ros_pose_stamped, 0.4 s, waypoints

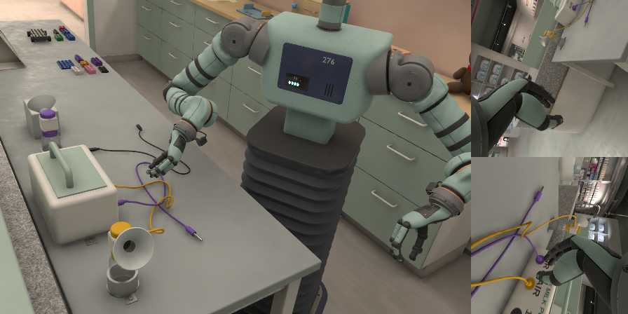R 394 -290 97, 43 -63 -65, 82 57 -1, 22, tips 13 22 105, 17 57 105, 4 57 105. L 431 340 150, 33 8 -94, -67 72 -17, 26, tips 13 -20 104, 18 -58 105, 3 -59 105. Base. Camera 1175 250 708, -80 -32 -51, -43 90 11
right_pose: {position: {x: 0.3943, y: -0.2904, z: 0.0972}, orientation: {x: 0.419, y: 0.805, z: -0.197, w: 0.370}}
right_gripper: {position: 0.0218}
right_thumb: {thumb_x: 0.0126, thumb_y: 0.0222, thumb_z: 0.1047}
right_index: {index_x: 0.0175, index_y: 0.0565, index_z: 0.1052}
right_middle: {middle_x: 0.0035, middle_y: 0.0567, middle_z: 0.1052}
left_pose: {position: {x: 0.4315, y: 0.3396, z: 0.1503}, orientation: {x: -0.375, y: 0.911, z: -0.026, w: 0.170}}
left_gripper: {position: 0.0256}
left_thumb: {thumb_x: 0.0126, thumb_y: -0.0203, thumb_z: 0.1044}
left_index: {index_x: 0.0175, index_y: -0.0584, index_z: 0.1051}
left_middle: {middle_x: 0.0035, middle_y: -0.0586, middle_z: 0.1050}
base: {forward: 0.0000, left: 0.0000, turn_left: 0.000}

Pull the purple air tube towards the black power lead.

right_pose: {position: {x: 0.3847, y: -0.3260, z: 0.0868}, orientation: {x: 0.598, y: 0.745, z: -0.135, w: 0.263}}
right_gripper: {position: 0.0227}
right_thumb: {thumb_x: 0.0126, thumb_y: 0.0215, thumb_z: 0.1047}
right_index: {index_x: 0.0176, index_y: 0.0573, index_z: 0.1054}
right_middle: {middle_x: 0.0034, middle_y: 0.0573, middle_z: 0.1052}
left_pose: {position: {x: 0.4316, y: 0.3395, z: 0.1503}, orientation: {x: -0.375, y: 0.911, z: -0.026, w: 0.169}}
left_gripper: {position: 0.0260}
left_thumb: {thumb_x: 0.0125, thumb_y: -0.0196, thumb_z: 0.1040}
left_index: {index_x: 0.0175, index_y: -0.0581, index_z: 0.1052}
left_middle: {middle_x: 0.0035, middle_y: -0.0587, middle_z: 0.1048}
base: {forward: 0.0001, left: 0.0000, turn_left: 0.000}
